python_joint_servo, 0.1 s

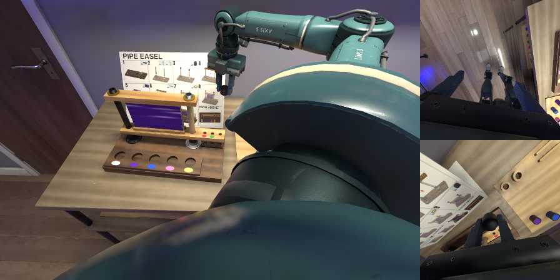R joints 77 94 -80 93 -90 88 -94, 349 -564 213, 0 -1 -100, -100 -7 0, 31. L joints 105 49 -85 118 -73 100 -109, 376 180 337, 0 0 -100, 0 -100 0, 110. Torso joints 496. Base. Head -56 48. Camera 73 -65 581, 37 -55 -75, -83 -56 0
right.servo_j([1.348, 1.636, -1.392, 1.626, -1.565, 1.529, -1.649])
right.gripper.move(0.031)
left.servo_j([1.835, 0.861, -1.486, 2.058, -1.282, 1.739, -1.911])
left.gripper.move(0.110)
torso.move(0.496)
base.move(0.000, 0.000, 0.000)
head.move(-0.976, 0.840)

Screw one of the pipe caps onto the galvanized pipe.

right.servo_j([1.368, 1.592, -1.329, 1.651, -1.563, 1.615, -1.963])
right.gripper.move(0.000)
